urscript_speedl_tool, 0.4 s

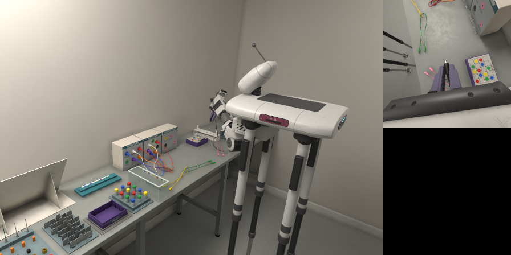R 200 702 2078, -36 85 -39, -74 -1 67, 11. Base. Camera 966, 2 35 94, 100 -6 0

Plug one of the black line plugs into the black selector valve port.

speedl(in_tool([0.111, -0.015, -0.225, -1.00, 0.41, 1.30]), a=5)
rq_move(255)
set_base([0.000, 0.000, 0.000])
